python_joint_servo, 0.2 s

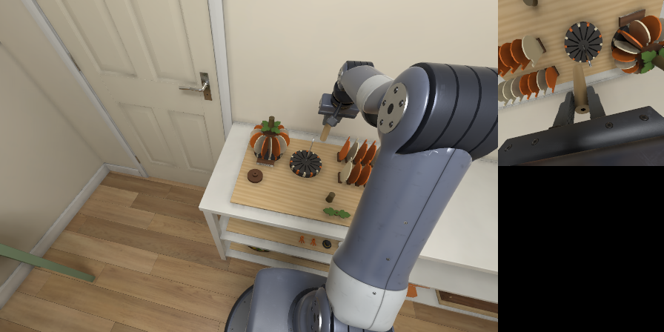R joints -3 35 72 -1 52 3, 637 22 1103, 35 0 -93, 0 100 0, 23. Torso joints 570. Base. Camera 15 170 1588, 60 14 -79, 22 -97 0
arm.servo_j([-0.045, 0.615, 1.256, -0.025, 0.908, 0.056])
arm.gripper.move(0.023)
torso.move(0.570)
base.move(0.000, 0.000, 0.000)

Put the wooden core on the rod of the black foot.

arm.servo_j([-0.067, 0.626, 1.231, -0.031, 0.922, 0.080])
arm.gripper.move(0.018)
base.move(0.000, 0.000, 0.001)
